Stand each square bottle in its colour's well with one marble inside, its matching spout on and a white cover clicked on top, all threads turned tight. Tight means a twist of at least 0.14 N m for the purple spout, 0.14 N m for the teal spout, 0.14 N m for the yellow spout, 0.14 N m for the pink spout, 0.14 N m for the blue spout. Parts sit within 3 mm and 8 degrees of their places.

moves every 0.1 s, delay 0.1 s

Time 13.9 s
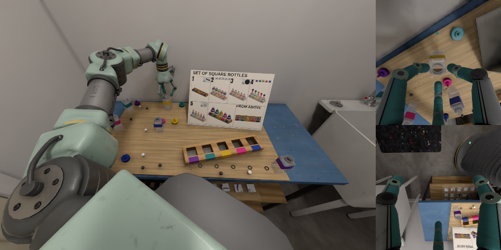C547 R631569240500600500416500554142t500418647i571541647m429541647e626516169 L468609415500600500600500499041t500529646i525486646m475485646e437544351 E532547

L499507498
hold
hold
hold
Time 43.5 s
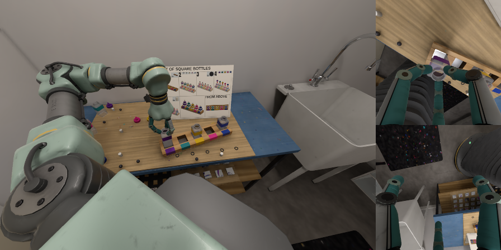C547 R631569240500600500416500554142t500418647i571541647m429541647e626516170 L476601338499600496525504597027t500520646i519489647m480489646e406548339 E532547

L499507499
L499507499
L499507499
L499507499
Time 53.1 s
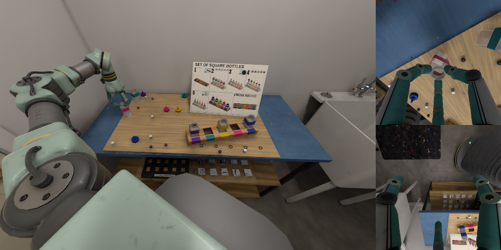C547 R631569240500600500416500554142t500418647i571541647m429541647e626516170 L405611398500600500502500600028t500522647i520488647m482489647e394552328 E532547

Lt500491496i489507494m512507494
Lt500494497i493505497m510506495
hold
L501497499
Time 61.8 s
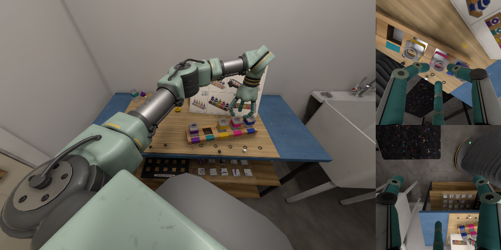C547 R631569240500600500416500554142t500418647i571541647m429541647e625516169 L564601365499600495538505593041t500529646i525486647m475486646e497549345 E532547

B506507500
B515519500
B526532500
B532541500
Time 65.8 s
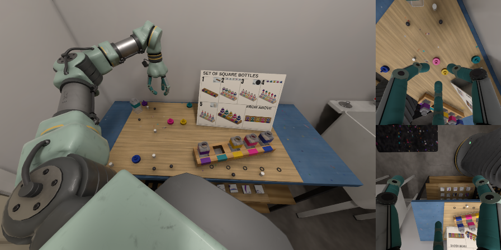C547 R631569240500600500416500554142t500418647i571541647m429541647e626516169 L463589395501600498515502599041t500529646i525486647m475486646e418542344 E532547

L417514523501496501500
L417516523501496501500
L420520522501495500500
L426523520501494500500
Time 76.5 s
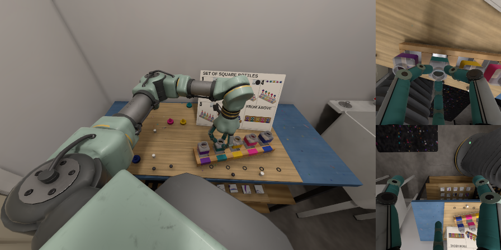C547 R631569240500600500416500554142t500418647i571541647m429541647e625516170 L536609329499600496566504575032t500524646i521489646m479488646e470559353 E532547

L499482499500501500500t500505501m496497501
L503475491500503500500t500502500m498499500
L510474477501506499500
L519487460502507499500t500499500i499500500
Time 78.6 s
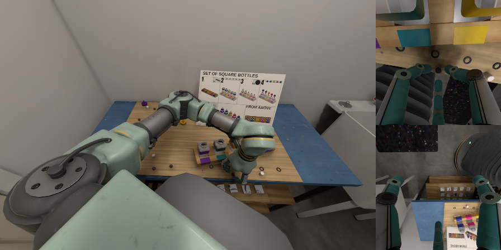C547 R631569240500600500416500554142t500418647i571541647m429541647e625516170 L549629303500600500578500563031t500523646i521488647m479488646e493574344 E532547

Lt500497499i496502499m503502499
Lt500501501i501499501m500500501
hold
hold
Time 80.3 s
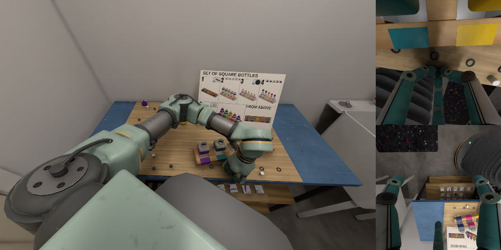C547 R631569240500600500416500554142t500418647i571541647m429541647e625516170 L549632303500600500578500563010t500513646i513493646m489493646e492576344 E532547

L498474501
L498465503
L494455509
L490445517
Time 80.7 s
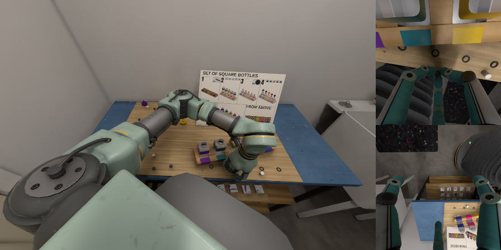C547 R631569240500600500416500554142t500418647i571541647m429541647e625516170 L549623304500600500578500563010t500512646i513493646m489493646e492570345 E532547

L485438528
L480436537
L476443546
L472454553
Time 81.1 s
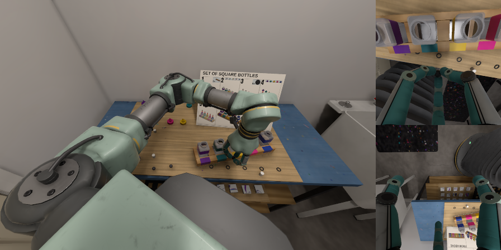C547 R631569240500600500416500554142t500418647i571541647m429541647e625516170 L544605314500600500578500563010t500512646i513493646m489493646e484555350 E532547

L473473551500499500500
L478495541e465497508
L485512527
L492521513
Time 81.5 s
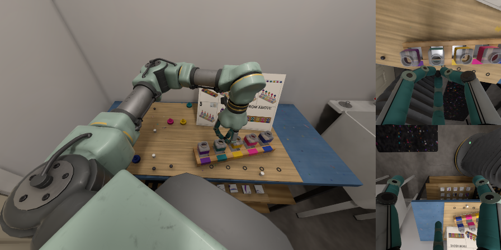C547 R631569240500600500416500554142t500418647i571541647m429541647e625516169 L537600328500600499577500563010t500512646i513493646m489493646e472551353 E532547

L496518506
L498511501
L498505500
hold
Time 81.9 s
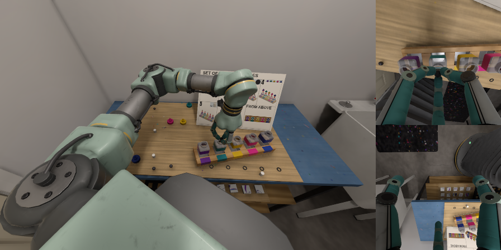C547 R631569240500600500416500554142t500418647i571541647m429541647e625516169 L537605329500600500577500563010t500512646i513493646m489493646e471554353 E532547

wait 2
L499498500t500493497i490505495m510505495
L499497499t500498499i497502499m503502499
L499496499t500501500i501500500m499500500
L498495499t500502500i502499500m498499500
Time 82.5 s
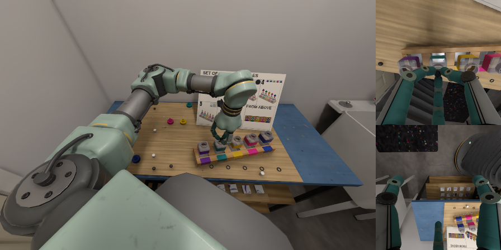C547 R631569240500600500416500554142t500418647i571541647m429541647e625516169 L537605329500600500577500563012t500513646i513493646m488493647e471554353 E532547

L497487500500499499500t500503500i503498500m497498500
L494478502500498500500t500504500i503498500m497498500
L481470509500495500500t500506500i504497500m495497500
L466468517500492500500t500505500i503498500
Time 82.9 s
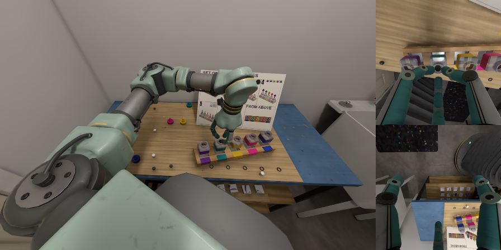C547 R631569240500600500416500554142t500418647i571541647m429541647e625516169 L536601330500600500577500564019t500517646i516491646m485491646e470551353 E532547

L448474527500491500500
L435484533500492500500t500502500
L427494537500493500500
L424502538500495500500
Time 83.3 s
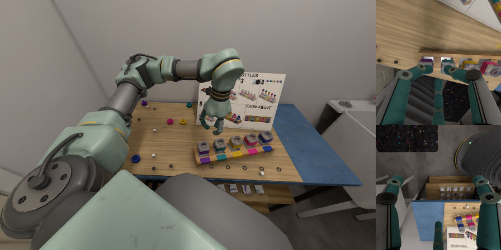C547 R631569240500600500416500554142t500418647i571541647m429541647e625516170 L521593338500600500571500571027t500522646i519489646m481489646e450547354 E532547

L424506538500495500500
L425509538500496500500
L425511538500496500500
L425513538500496500500
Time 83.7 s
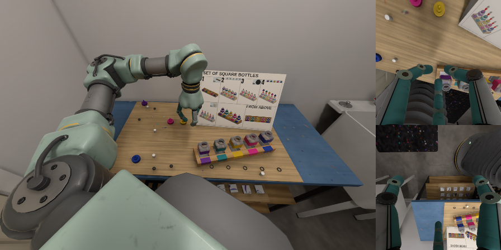C547 R631569240500600500416500554142t500418647i571541647m429541647e625516169 L498595350501600500567500574027t500522646i519489646m481489646e425548348 E532547

L425515538
L425516538501496501500
L425518538501497501500
L426519538501496501500
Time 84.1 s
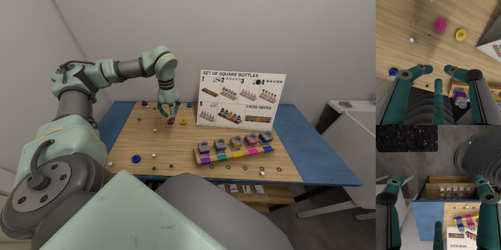C547 R631569240500600500416500554142t500418647i571541647m429541647e626516170 L475600362501600500564500577027t500522646i519489646m481489646e407549339 E532547

L426521537500496500500
L427522537500495500500
L427525536500495500500
L429528536501495500500
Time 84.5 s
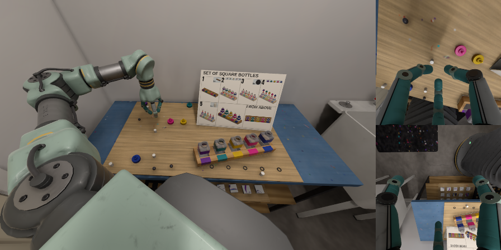C547 R631569240500600500416500554142t500418647i571541647m429541647e626516170 L456606372501600499561500579027t500522646i519489646m481489646e398551332 E532547

L432532534501494501500
L438535531501494501500
L452536524501494501500
L468534515501494500500
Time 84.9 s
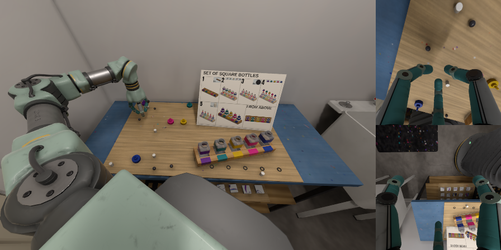C547 R631569240500600500416500554142t500418647i571541647m429541647e626515170 L432617385501600499556500583027t500522646i519489646m481489646e392554327 E532547

L483524508
hold
hold
hold
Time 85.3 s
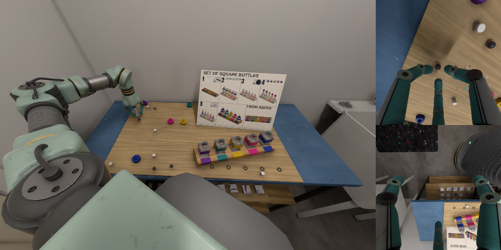C547 R631569240500600500416500554142t500418647i571541647m429541647e626515170 L426625388501600500552500585027t500522646i519489646m481489646e392555327 E532547

hold
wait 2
L501499498
hold
hold
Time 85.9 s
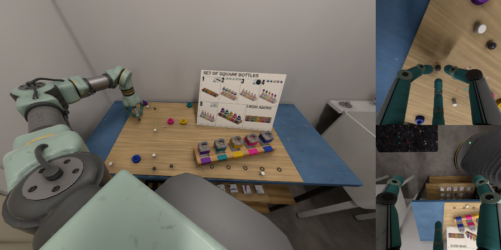C547 R631569240500600500416500554142t500418647i571541647m429541647e626515170 L426625388501600500552500586027t500522646i519489646m481489646e392555327 E532547

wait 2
L500503499
L500509498500500501500
L500514498
L500515498
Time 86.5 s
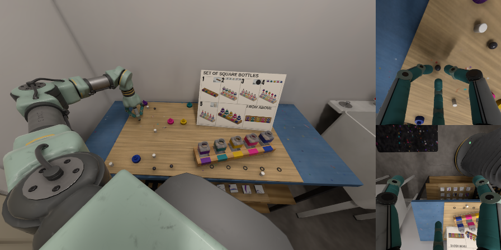C547 R631569240500600500416500554142t500418647i571541647m429541647e626515170 L427626387500600500552500586027t500522646i519489646m481489646e392555327 E532547

L500513499
L500510499
hold
hold
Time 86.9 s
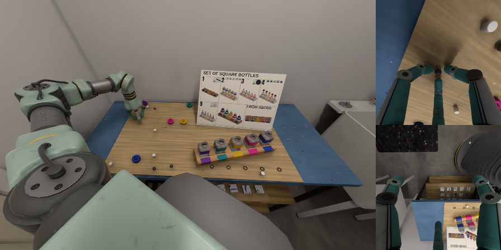C547 R631569240500600500416500554142t500418647i571541647m429541647e626515170 L427632387500600500552500586027t500522646i519489646m481489646e393557327 E532547

hold
hold
Lt500496500i497502500m503502500
Lt500490500i496502500m504502500
Lt500495500i496502500m504502500
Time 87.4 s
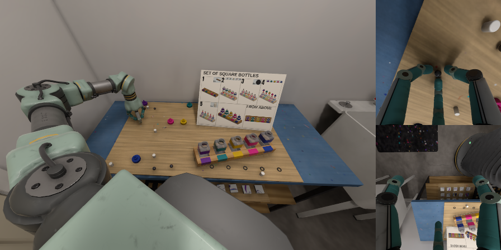C547 R631569240500600500416500554142t500418647i571541647m429541647e626515170 L427632387500600500552500586026t500521646i518490646m482490646e393557327 E532547

Lt500495500i496502500m504502500
Lt500497500i496502500m504502500
Li496502500m504502500
Lt500497499i496502498m504502498
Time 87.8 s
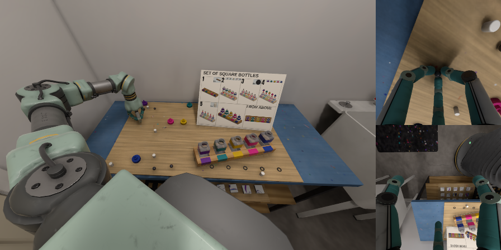C547 R631569240500600500416500554142t500418647i571541647m429541647e626515170 L427632387500600500552500586013t500513647i513492647m487492647e393557327 E532547

Lt500494497i491505495m509505495
Lt500490494i487508491m513508491
Li488507492m512507492
Li488507493m512507493
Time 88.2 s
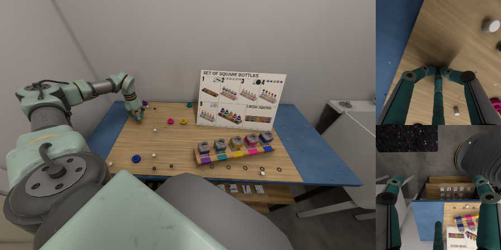C547 R631569240500600500416500554142t500418647i571541647m429541647e626515170 L427632387500600500552500586010t500512646i512493645m488493645e393557327 E532547

hold
L500497499
L500489499
L501479499
L507467497
L516460494
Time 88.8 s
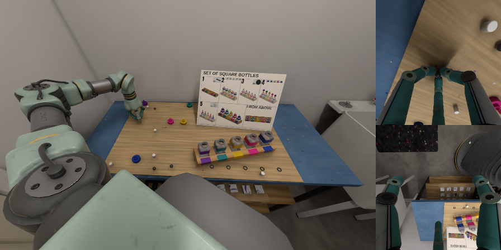C547 R631569240500600500416500554142t500418647i571541647m429541647e626515170 L427630387500600500552500586010t500512646i512493645m488493646e393556327 E532547

L535459487
L554460481
L570464475e520493520
L577467473e527492525
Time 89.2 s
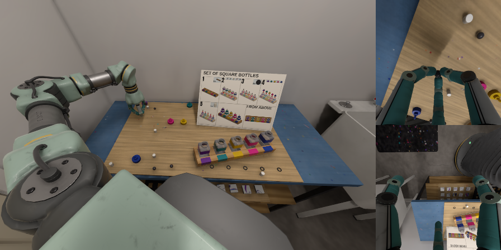C547 R631569240500600500416500554142t500418647i571541647m429541647e626515170 L438617384500600500552500586010t500512646i512493645m488493646e395554329 E532547

L580470471
L581472471
L581474470
L581475471
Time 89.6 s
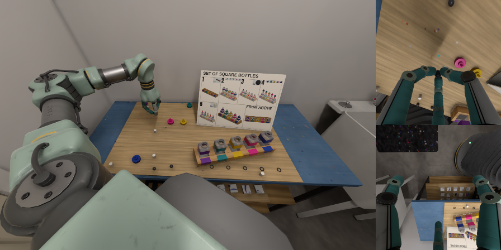C547 R631569240500600500416500554142t500418647i571541647m429541647e626516170 L462608375500600501552500586010t500512646i512493645m488493646e405552338 E532547

L581476470
L582477471
L582478470
L583480470
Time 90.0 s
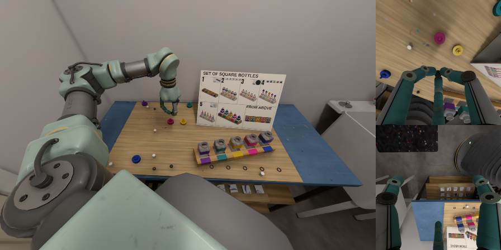C547 R631569240500600500416500554142t500418647i571541647m429541647e626516169 L488601367499600500552500586010t500512646i512493645m488493646e424550348 E532547

L583481470
L583482470
L583484471
L583486470
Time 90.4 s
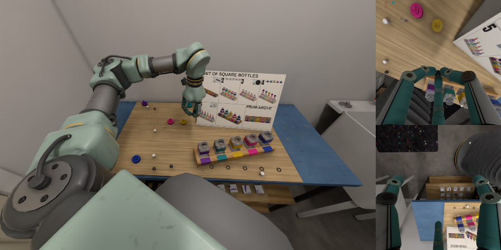C547 R631569240500600500416500554142t500418647i571541647m429541647e625516169 L513596358499600500552500586010t500512646i512493645m488493646e448547353 E532547

L583489470
L583492470
L583496470
L583501470
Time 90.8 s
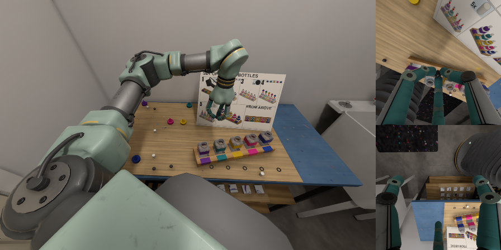C547 R631569240500600500416500554142t500418647i571541647m429541647e625516169 L539593349499600500552500586010t500512646i512493645m488493646e474545352 E532547

L582507471
L578514472
L563522477
L545528483500499499500
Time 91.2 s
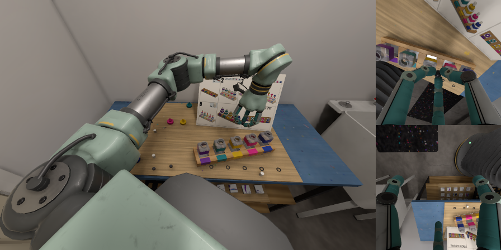C547 R631569240500600500416500554142t500418647i571541647m429541647e625516169 L565595340499600500552501586010t500512646i512493645m488493646e498546344 E532547

L525529490e526525487
L511525496
L502517498
hold
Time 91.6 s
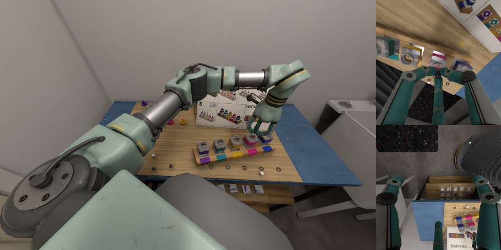C547 R631569240500600500416500553142t500418647i571541647m429541647e625516170 L574604337499600500551501586010t500512646i512493645m488493646e504552341 E532547

hold
hold
hold
hold
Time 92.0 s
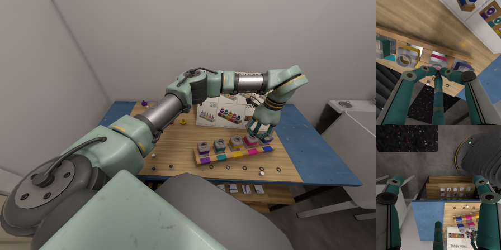C547 R631569240500600500416500554142t500418647i571541647m429541647e625516170 L574605337500600500551500586010t500512646i512493645m488493646e504553341 E532547

hold
hold
L498499500
L497499500
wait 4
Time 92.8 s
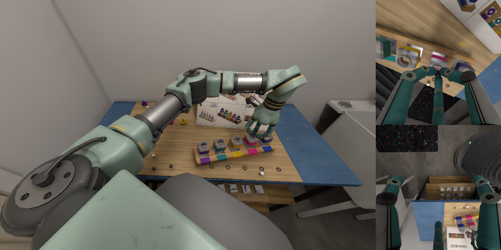C547 R631569240500600500416500554142t500418647i571541647m429541647e625516170 L574605337500600500551500586010t500512646i512493645m488493646e504553341 E532547

L498498500t500495498i494504497m507503497
L498497500t500499500i499500500m501500500
L498496500t500501500i501499500m499499500
L498494500t500503500i502499500m498499500
L498487500t500504499i503499499m497499499
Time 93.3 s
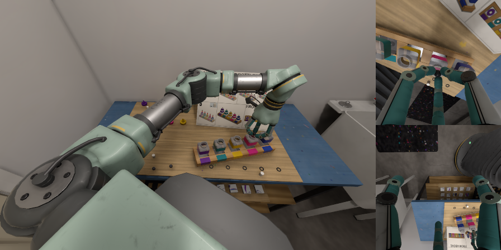C547 R631569240500600500416500554142t500418647i571541647m429541647e625516170 L574605337500600500551500586014t500514646i514492646m486492646e503552341 E532547

L495477501t500506500i505497500m495497500
L483470509500497500500t500506500
L468468518500495500500t500504501
L450473529500492500500t500502501
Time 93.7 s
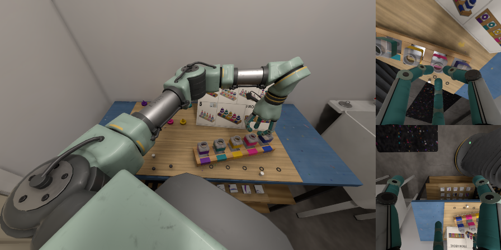C547 R631569240500600500416500554142t500418647i571541647m429541647e625516170 L572599339500600500550500587025t500520646i518490646m482490646e502549342 E532547

L437478536500491500500
L430485540500491500500t500501500
L427491542500491500500
L426497542500491500500e432502516
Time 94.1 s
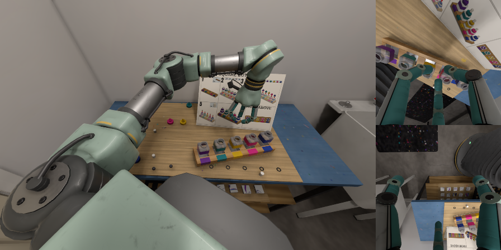C547 R631569240500600500416500553142t500418647i571541647m429541647e625516169 L551592351500600500541500591027t500522647i519489646m481489646e481544351 E532547

L426501542500492500500e433506513
L426504542500492501500
L426506542500493501500
L426510542500493501500
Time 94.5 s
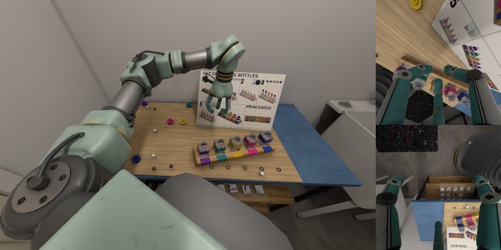C547 R631569240500600500416500554142t500418647i571541647m429541647e625516169 L531593363500600500534500594027t500522647i519489646m481489646e465546354 E532547

L427513542500493500500
L427514542500493500500
L427516542500493500500
L427517541500494500500
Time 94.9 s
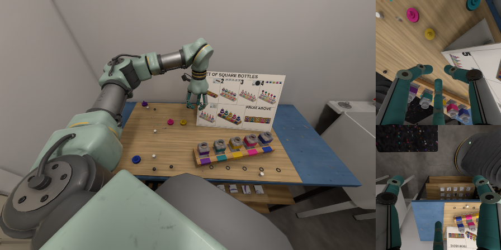C547 R631570240500600500416500554142t500418647i571541647m429541647e626517169 L507599378500600500526500597027t500522647i519489646m481489646e441549353 E532547

L428518541500494500500
L429518541501493500500
L429520541501493500500
L429521541501493500500
